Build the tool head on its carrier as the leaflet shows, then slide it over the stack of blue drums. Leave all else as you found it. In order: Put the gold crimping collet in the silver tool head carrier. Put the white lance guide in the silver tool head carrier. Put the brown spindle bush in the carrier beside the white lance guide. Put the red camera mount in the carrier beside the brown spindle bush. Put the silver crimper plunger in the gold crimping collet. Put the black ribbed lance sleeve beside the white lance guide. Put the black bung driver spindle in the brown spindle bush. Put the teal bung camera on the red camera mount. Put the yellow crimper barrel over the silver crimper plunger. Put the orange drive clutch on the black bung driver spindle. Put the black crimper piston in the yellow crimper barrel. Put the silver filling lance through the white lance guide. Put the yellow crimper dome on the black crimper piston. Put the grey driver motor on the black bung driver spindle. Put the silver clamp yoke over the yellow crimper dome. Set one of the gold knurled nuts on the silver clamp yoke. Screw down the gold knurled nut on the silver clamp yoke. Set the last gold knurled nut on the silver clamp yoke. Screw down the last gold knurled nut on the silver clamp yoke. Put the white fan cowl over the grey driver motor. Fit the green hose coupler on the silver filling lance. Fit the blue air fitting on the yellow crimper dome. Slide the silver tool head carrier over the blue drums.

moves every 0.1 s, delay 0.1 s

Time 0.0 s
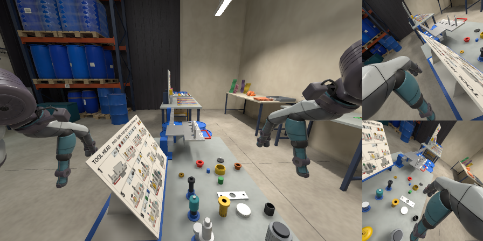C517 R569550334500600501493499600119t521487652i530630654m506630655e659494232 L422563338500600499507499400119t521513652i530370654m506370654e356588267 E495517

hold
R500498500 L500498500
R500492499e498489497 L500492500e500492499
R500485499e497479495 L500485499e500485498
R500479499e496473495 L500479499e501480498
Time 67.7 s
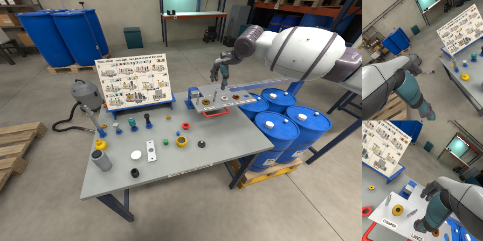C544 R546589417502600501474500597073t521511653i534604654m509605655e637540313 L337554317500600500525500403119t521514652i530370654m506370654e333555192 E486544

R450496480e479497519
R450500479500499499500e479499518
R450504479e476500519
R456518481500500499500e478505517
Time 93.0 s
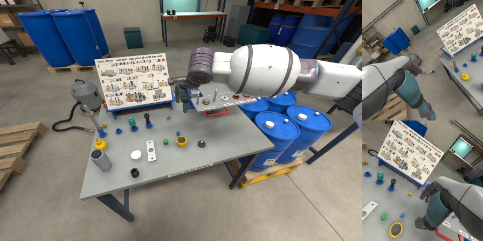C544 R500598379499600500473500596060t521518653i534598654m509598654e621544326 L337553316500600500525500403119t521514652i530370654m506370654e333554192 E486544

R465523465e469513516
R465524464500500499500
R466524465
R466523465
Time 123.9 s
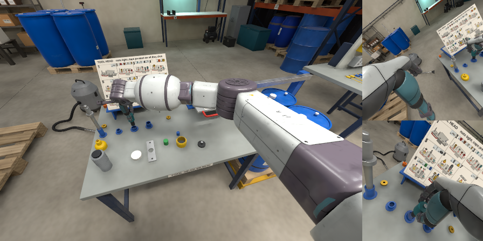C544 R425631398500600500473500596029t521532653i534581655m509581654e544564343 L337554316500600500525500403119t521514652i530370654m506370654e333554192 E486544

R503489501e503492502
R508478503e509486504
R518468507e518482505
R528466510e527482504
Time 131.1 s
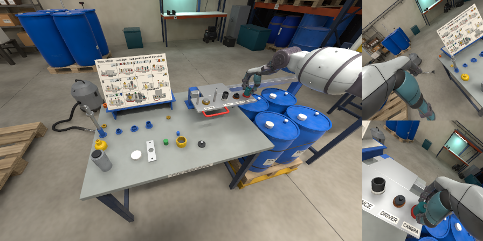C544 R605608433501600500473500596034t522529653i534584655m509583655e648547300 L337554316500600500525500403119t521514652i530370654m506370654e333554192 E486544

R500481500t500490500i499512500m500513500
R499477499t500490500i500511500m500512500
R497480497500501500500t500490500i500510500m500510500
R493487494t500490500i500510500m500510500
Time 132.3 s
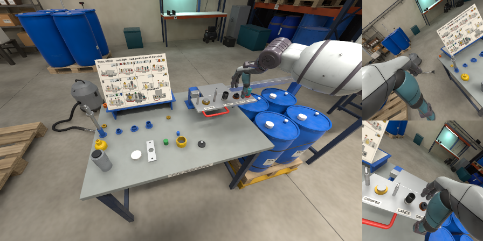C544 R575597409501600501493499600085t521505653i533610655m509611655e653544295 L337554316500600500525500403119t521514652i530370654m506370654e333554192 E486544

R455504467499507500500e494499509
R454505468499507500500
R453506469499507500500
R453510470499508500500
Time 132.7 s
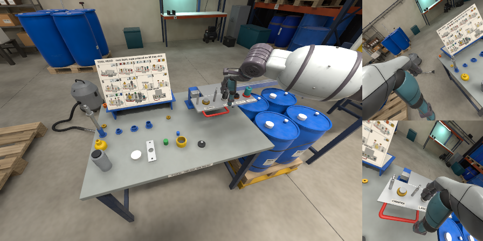C544 R557598396500600501502499600085t521505653i533610655m509611655e650544298 L337553316500600500525500403119t521514652i530370654m506370654e333554192 E486544

R453512473499508500500
R452513475499507500500e473507529
R452515476499507500500e468508531
R451518477499508499500e464511533
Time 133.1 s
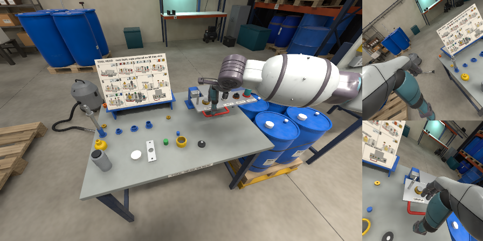C544 R537603385500600501514499599085t521505653i533610655m509611655e641547308 L337553316500600500525500403119t521514652i530370654m506370654e333554192 E486544

R452521478499508499500e460514533
R453524480500507500500e458518530
R456528482500507500500e458520527
R459533483499508500500e457522524
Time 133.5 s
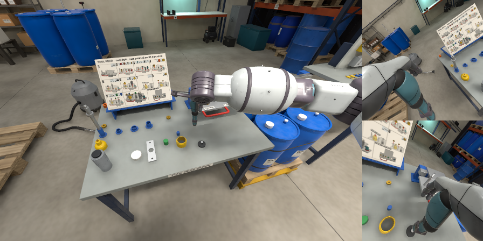C544 R517613376500600501526499597085t521505653i533610655m509611655e625553322 L337554316500600499525500403119t521514652i530370654m506370654e333554192 E486544

R465540486500508500500e460525519
R471545488500507499500e465528513
R481546492500506499500e473527507
R489541495500506500500e482523503
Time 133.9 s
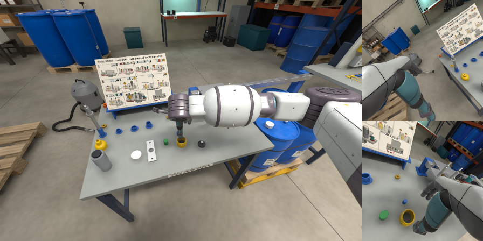C544 R503630370501600500537500593085t521505653i533610655m509611655e608564330 L337554316500600500525500403119t521514652i530370654m506370654e333554192 E486544

R495531497500504501500e490517500
R499519499500502501500
R500507500
hold
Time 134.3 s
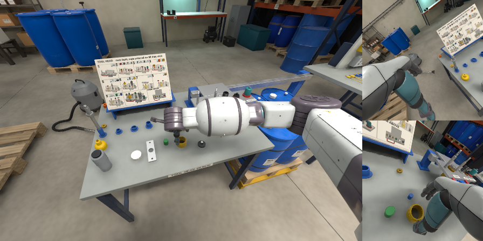C544 R501642369500600500542500591085t521505653i533610655m509611655e603572330 L337553316500600500525500403119t521514652i530370654m506370654e333554192 E486544

R500500500
hold
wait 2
R499507500t500505500i500497500m500497500
R499515501t500507500i500496500m500495500
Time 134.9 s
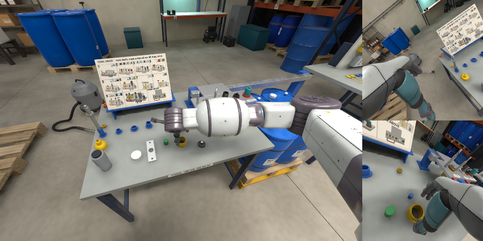C544 R501642369500600500541500591085t521505653i533610655m509611655e603572330 L337553316500600500525500403119t521514652i530370654m506370654e333554192 E486544

R499522500i500495500m500495500
R500523501t500505500i500495500m500495500e496508499
R500519500t500505500i500495500m500495500
R500513500i500495500m500495500
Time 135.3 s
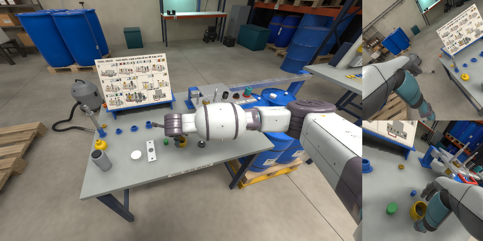C544 R500651369500600500541500591071t522513653i533604655m509604655e602576330 L337553316500600500525500403119t521514652i530370654m506370654e333554192 E486544

R500507500t500504500i500495500m500495500
Rt500504500i500495500m500495500
Rt500504500i500495500m500495500
Rt500504500i500495500m500495500
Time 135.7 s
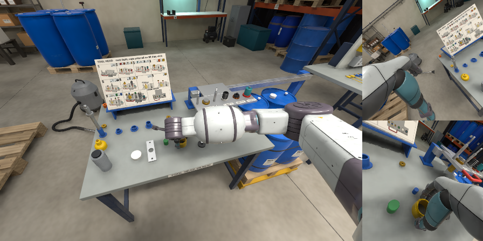C544 R500654369500600500541500591061t522517653i533599655m509599655e601577329 L337553316500600500525500403119t521514652i530370654m506370654e333554192 E486544

Rt500504500i500495500m500495500
Rt500499500i500495500m500499500
Rt500507500i500497500m500496499
Rt501517498i499494499m500493498
Rt502526496i499490498m500490497
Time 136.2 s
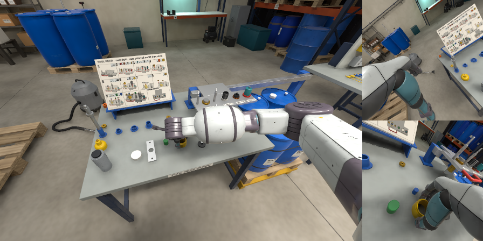C544 R500654369500600500541500591053t521521653i533594655m509594655e601577329 L337553316500600500525500403119t521514652i530370654m506370654e333554192 E486544

Rt502524496m500490497
Rt502525495i499487498m499487497
R500498500
R500492500
R500485500
R500480500
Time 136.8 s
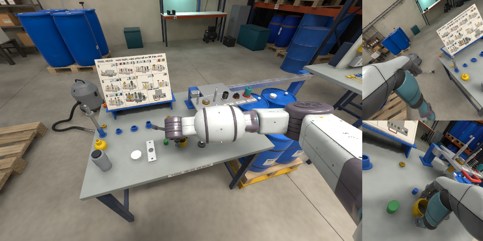C544 R500652369500600500541500591052t522521653i534593655m509594655e602577329 L337553316500600500525500403119t521514652i530370654m506370654e333554192 E486544

R500479500e501489503
R500486500
R500494500
hold
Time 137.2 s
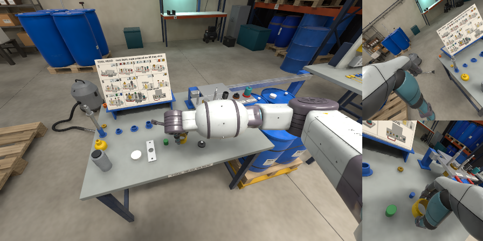C544 R500645370500600500541500591052t522521653i534593655m509594655e602573330 L337553316500600500525500403119t521514652i530370654m506370654e333554192 E486544

hold
R500490500500498499500
R502478500500496499500
R506465502500493500500e515480499
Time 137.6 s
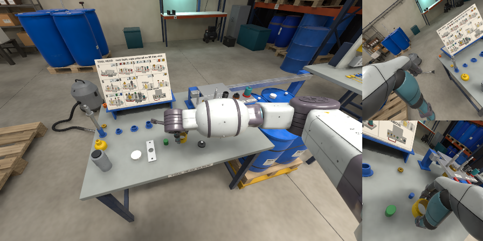C544 R500642369500600500540500592052t522521653i534593655m509594655e603572330 L337553316500600500525500403119t521514652i530370654m506370654e333554192 E486544

R511458503500491500500e522473497
R520454505500490500500e532471491
R527456507500489500500e539472485
R535460509500489501500e542472479
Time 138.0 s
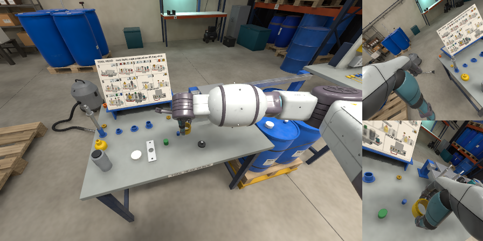C544 R507624371501600501527499596052t522521653i534593655m509594655e612563329 L337554316500600500524500403119t521514652i530370654m506370654e333554192 E486544

R540465511499489500500
R543470513499489500500
R545474514500489501500
R545478519500489501500e539484466
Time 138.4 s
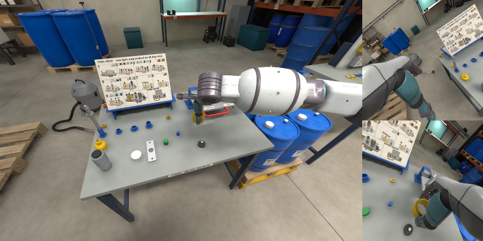C544 R526609377501600500508500600052t522521653i534593655m508594655e635551314 L337554316500600500524500403119t521514652i530370654m506370654e333554192 E486544

R542479525500489501500e532483470
R533482535500489500500
R522487543500489500500
R507494550500489501500
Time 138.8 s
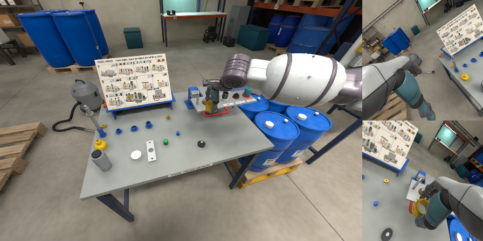C544 R540602388501600500493500600052t522521653i534593655m508594655e643546306 L337553316500600500525500403119t521514652i530370654m506370654e333554192 E486544

R496500552500490501500e484500517
R490503547501491500500e480501520
R489504540501492500500e481502518
R492505527501494500500
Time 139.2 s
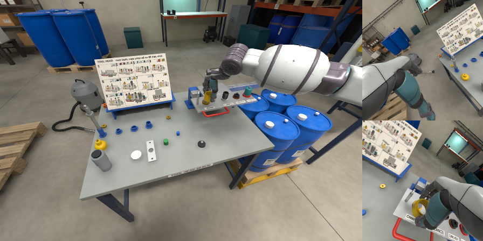C544 R539602409501600499478501598052t522521653i534593655m508594655e638546312 L337554316500600500525500403119t521514652i530370654m506370654e333554192 E486544

R496507514501497500500t500524496m500487497
R498504505
hold
hold
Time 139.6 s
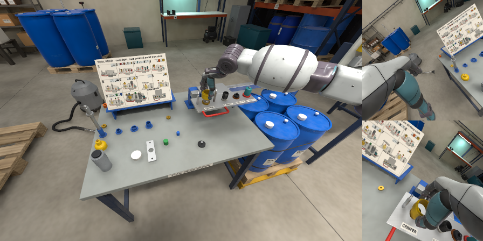C544 R537604415501600500474501597052t521521653i534593655m509594655e633547316 L337554316500600500524500403119t521514652i530370654m506370654e333554192 E486544

hold
Rt502525495
hold
hold
R500510501
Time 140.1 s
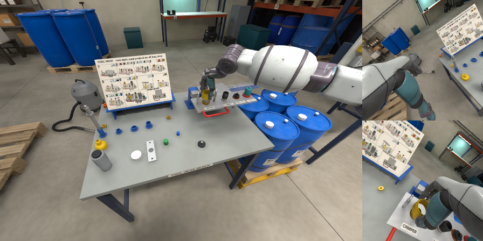C544 R537604415500600500474500597052t520521653i534593655m509594655e633547316 L337554316500600500525500403119t521514652i530370654m506370654e333554192 E486544

R499519501
R499522501499499499500
R500517501
R500514500500500500500
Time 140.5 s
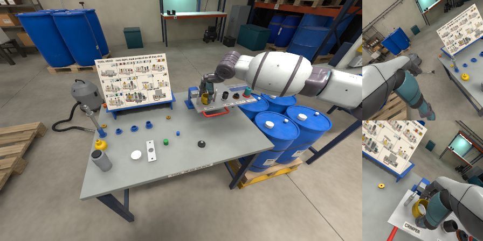C544 R537612415501600499473501596052t520521653i534592655m509593655e632550316 L337554316500600500525500403119t521514652i530370654m506370654e333554192 E486544

R501511500
R500506500
Rt503525495m500488497
hold
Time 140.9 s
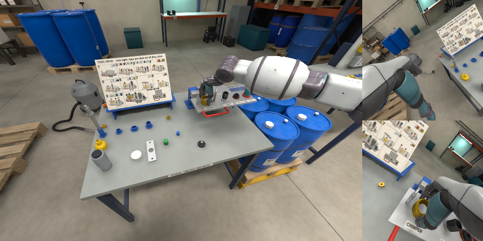C544 R537614415501600500474500596052t521521653i534592655m509593655e632551316 L337554316500600500525500403119t521514652i530370654m506370654e333554192 E486544

hold
R500503500t502513498i499494499m500494498
R500501500t499500500i500500501m499500500
Rt500499500i500501500m500501500
hold
Rt501500500i500501499m500501500
R501500500t500499500i500501500m500501500
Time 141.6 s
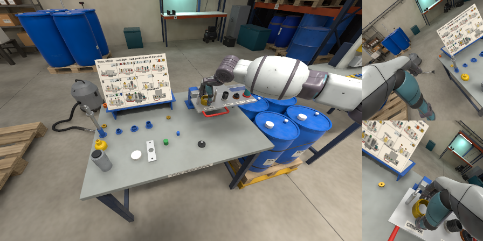C544 R537614415501600500474501596056t520518653i534594655m509595655e632551316 L337554316500600500525500403119t521514652i530370654m506370654e333554192 E486544

R501495500t500496500i500505500m500505500e501494500
R500488500t500492500i500509500m500509500
R500481500t501494500m500507500
R499479499t501498500
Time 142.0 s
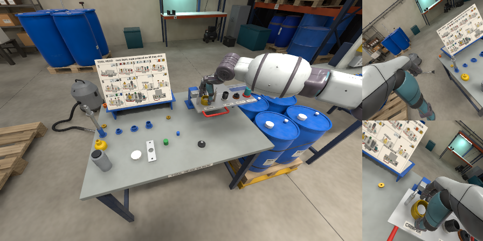C544 R537610415501600500474501596070t521512653i534602655m509603655e633549316 L337554316500600500525500403119t521514652i530370654m506370654e333554192 E486544

R494482497
R485486495500501500500
R472486491
R461484487500502500500e482494515
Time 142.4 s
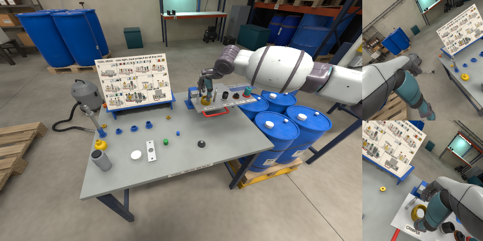C544 R533604413501600500475501597071t521512653i534603655m509604655e632548317 L337553316500600500525500403119t521514652i530370654m506370654e333554192 E486544

R453482483e476492519
R451482482500502499500e473494520
R450483481500502499500e469495521
R449485481500502500500e467494521
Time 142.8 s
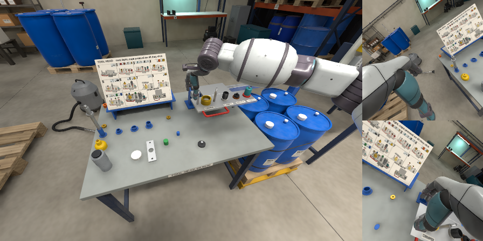C544 R513596406501600500477500597071t521512653i534603655m509604655e623545324 L337554316500600500525500403119t521514652i530370654m506370654e333554192 E486544

R450487480500502500500e466494520
R450489478499502500500e463495520
R450490477500502500500e461496519
R450492477500502500500e459496518
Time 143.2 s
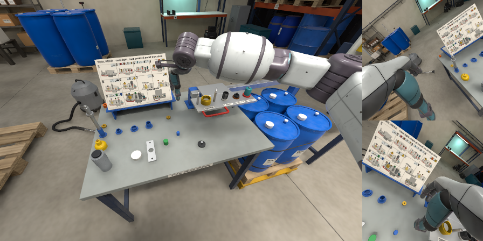C544 R491590397501600500481501598071t521512653i534603655m509604655e608543333 L337553316500600500525500403119t521514652i530370654m506370654e333554192 E486544

R450493477500502500500e457496517
R450494476500502500500e457497515
R450496475500502500500e454497514
R450497474500502500500e454497512
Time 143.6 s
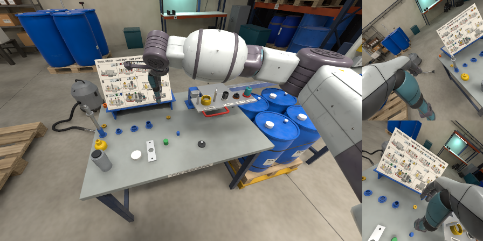C544 R469588387500600500484500599071t521512653i534603655m509604655e590542340 L337553316500600500525500403119t521514652i530370654m506370654e333554192 E486544

R451499474500502500500e452499510
R451497474500502500500e451498508
R451499473500502500500e450498506
R451500474500502500500e449498504
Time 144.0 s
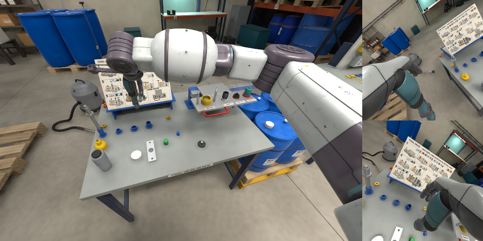C544 R448587376500600500487500599071t521512653i534603655m509604655e570540345 L337553316500600499525499403119t521514652i530370654m506370654e333554192 E486544

R452499475501502500500e449498501
R455501476e453500499
R465502481500501500500e463500498
R477504487500501500500
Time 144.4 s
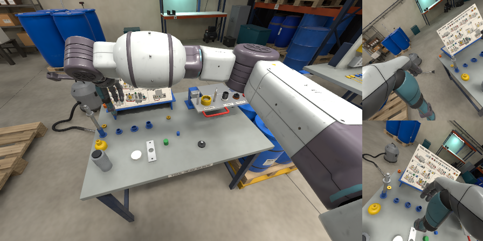C544 R427587365501600500490500600071t521512653i534603655m509604655e545540346 L337554316500600500525499403119t521514652i530370654m506370654e333554192 E486544

R489501494
hold
hold
hold
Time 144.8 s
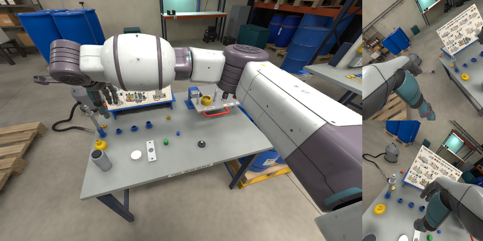C544 R424588363500600500490500600071t521512653i534603655m509604655e542540345 L337554316500600500524500403119t521514652i530370654m506370654e333554192 E486544

B501500500
R499500500 B504503500
B509508500
B516514500
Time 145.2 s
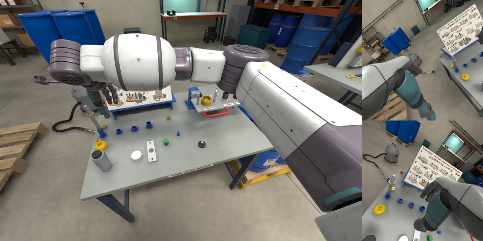C544 R424587363500600500490500600071t521512653i534603655m509604655e542541345 L337553316500600500525500403119t521514652i530370654m506370654e333554192 E486544

B522519500
B528524499
B533528499
B537532499
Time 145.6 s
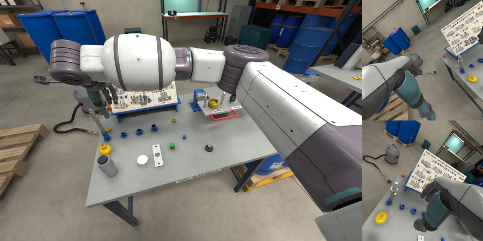C544 R424587363500600500490500600071t521512653i534603655m509604655e541541345 L337553316500600500525500403119t521514652i530370654m506370654e333554192 E486544

B539534500
B540536500
B541536500
B541536499
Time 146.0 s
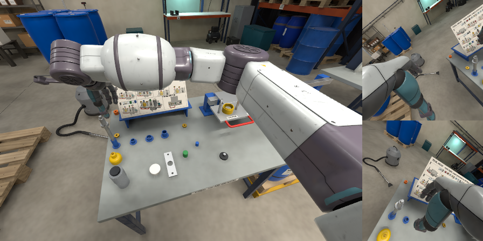C544 R424588363500600500490500600071t521512653i534603655m509604655e542541345 L337554316500600500525500403119t521514652i530370654m506370654e333554192 E486544

B540535499
B537532499
B534529500
B529525500
